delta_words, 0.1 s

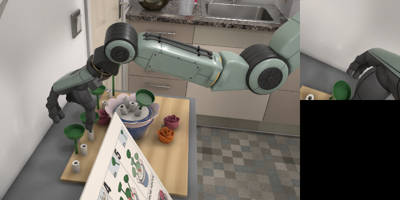R -177 473 653, -2 100 1, -94 -2 34, 71, tips 20 11 149, 31 101 150, 8 101 150, -13 48 80. Camera 603, 3 52 85, 100 -5 0

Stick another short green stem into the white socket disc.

R down 17 close 19t499511500i500489500m500489500r500500499
